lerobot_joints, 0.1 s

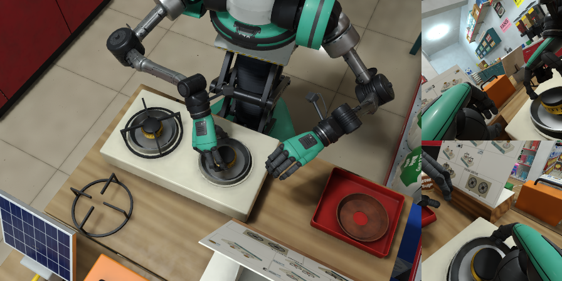R joints 83 28 -68 105 -123 67 -111, 529 79 141, -11 44 -89, 97 23 -1, 77, tips 15 1 124, 23 93 125, 6 93 125, -10 41 64, -22 39 58. L joints 26 49 6 118 79 -57 -12, 548 228 201, 41 -39 -83, -69 47 -56, 14, tips 15 -32 124, 21 -61 125, 4 -61 126, -12 -62 121, -28 -64 109. Torso joints 188. Base. Camera 1040 279 1150, -46 -22 -86, -38 93 -3
{"right_j1.pos": 82.6, "right_j2.pos": 28.5, "right_j3.pos": -68.2, "right_j4.pos": 105.2, "right_j5.pos": -123.3, "right_j6.pos": 66.6, "right_j7.pos": -110.8, "right_grip.pos": 80, "right_thumb_x.pos": 15.1, "right_thumb_y.pos": 1.0, "right_thumb_z.pos": 124.4, "right_index_x.pos": 23.3, "right_index_y.pos": 92.7, "right_index_z.pos": 125.1, "right_middle_x.pos": 5.9, "right_middle_y.pos": 92.6, "right_middle_z.pos": 125.5, "right_ring_x.pos": -10.3, "right_ring_y.pos": 41.0, "right_ring_z.pos": 64.4, "right_little_x.pos": -21.9, "right_little_y.pos": 39.4, "right_little_z.pos": 58.4, "left_j1.pos": 25.7, "left_j2.pos": 49.1, "left_j3.pos": 5.5, "left_j4.pos": 118.4, "left_j5.pos": 79.1, "left_j6.pos": -56.9, "left_j7.pos": -11.9, "left_grip.pos": 15, "left_thumb_x.pos": 15.0, "left_thumb_y.pos": -32.1, "left_thumb_z.pos": 124.3, "left_index_x.pos": 21.0, "left_index_y.pos": -61.4, "left_index_z.pos": 125.1, "left_middle_x.pos": 3.6, "left_middle_y.pos": -61.4, "left_middle_z.pos": 125.6, "left_ring_x.pos": -12.3, "left_ring_y.pos": -61.8, "left_ring_z.pos": 121.3, "left_little_x.pos": -27.6, "left_little_y.pos": -64.0, "left_little_z.pos": 108.9, "t1.pos": 188.0, "forward.pos": 0.0, "left.pos": 0.0, "turn_left.pos": 0.0}

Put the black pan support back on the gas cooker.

{"right_j1.pos": 83.9, "right_j2.pos": 29.7, "right_j3.pos": -65.0, "right_j4.pos": 103.7, "right_j5.pos": -119.5, "right_j6.pos": 68.6, "right_j7.pos": -114.8, "right_grip.pos": 80, "right_thumb_x.pos": 15.2, "right_thumb_y.pos": 0.6, "right_thumb_z.pos": 124.3, "right_index_x.pos": 23.5, "right_index_y.pos": 92.9, "right_index_z.pos": 125.0, "right_middle_x.pos": 5.8, "right_middle_y.pos": 93.1, "right_middle_z.pos": 125.5, "right_ring_x.pos": -10.3, "right_ring_y.pos": 40.5, "right_ring_z.pos": 65.5, "right_little_x.pos": -21.6, "right_little_y.pos": 39.4, "right_little_z.pos": 58.7, "left_j1.pos": 25.7, "left_j2.pos": 49.0, "left_j3.pos": 5.5, "left_j4.pos": 118.3, "left_j5.pos": 79.1, "left_j6.pos": -56.8, "left_j7.pos": -11.9, "left_grip.pos": 15, "left_thumb_x.pos": 14.9, "left_thumb_y.pos": -32.4, "left_thumb_z.pos": 124.2, "left_index_x.pos": 21.1, "left_index_y.pos": -61.9, "left_index_z.pos": 125.2, "left_middle_x.pos": 3.6, "left_middle_y.pos": -61.3, "left_middle_z.pos": 125.7, "left_ring_x.pos": -12.3, "left_ring_y.pos": -61.4, "left_ring_z.pos": 121.3, "left_little_x.pos": -27.7, "left_little_y.pos": -64.2, "left_little_z.pos": 108.9, "t1.pos": 188.2, "forward.pos": -0.2, "left.pos": 0.3, "turn_left.pos": 0.0}
